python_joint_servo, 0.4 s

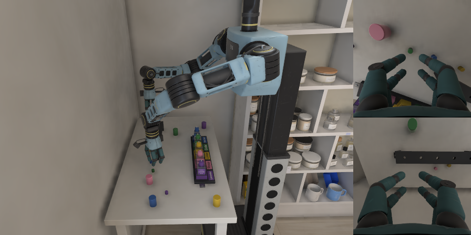R joints 35 36 -38 91 -133 100 123, 494 -241 166, 0 0 -100, 3 100 0, 26, tips 18 -21 131, 19 21 131, -19 20 131, -19 -20 131. L joints 80 13 -126 74 -89 51 1, 469 79 59, 0 0 -100, 47 -88 0, 25, tips 19 21 131, 19 -20 131, -19 -20 131, -19 20 131. Torso joints 896. Base. Camera 373 977 741, -1 -89 -46, -100 4 -4
right.servo_j([0.610, 0.620, -0.670, 1.593, -2.314, 1.742, 2.153])
right.gripper.move(0.026)
right.move_thumb(0.018, -0.021, 0.131)
right.move_index(0.019, 0.021, 0.131)
right.move_middle(-0.019, 0.020, 0.131)
right.move_ring(-0.019, -0.020, 0.131)
left.servo_j([1.401, 0.233, -2.194, 1.290, -1.560, 0.894, 0.021])
left.gripper.move(0.025)
left.move_thumb(0.019, 0.021, 0.131)
left.move_index(0.019, -0.020, 0.131)
left.move_middle(-0.019, -0.020, 0.131)
left.move_ring(-0.019, 0.020, 0.131)
torso.move(0.896)
base.move(0.000, 0.000, 0.000)

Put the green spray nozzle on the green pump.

right.gripper.move(0.025)
right.move_thumb(0.018, -0.022, 0.131)
right.move_index(0.019, 0.020, 0.132)
right.move_middle(-0.019, 0.021, 0.131)
right.move_ring(-0.019, -0.021, 0.131)
left.servo_j([1.363, 0.228, -2.204, 1.257, -1.574, 0.869, 0.034])
left.gripper.move(0.026)
left.move_index(0.019, -0.021, 0.131)
left.move_middle(-0.019, -0.021, 0.131)
left.move_ring(-0.019, 0.021, 0.131)
